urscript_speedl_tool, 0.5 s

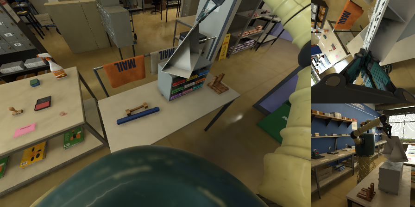R 251 169 746, -53 85 3, 78 50 -39, 3. Base. Head 8 51. Camera 766, 0 78 62, 100 0 0

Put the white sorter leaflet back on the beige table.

speedl(in_tool([-0.068, -0.012, -0.013, -0.13, -0.36, -0.59]), a=5)
rq_move(255)
set_base([0.000, 0.000, 0.000])
set_head([0.00, 0.00])
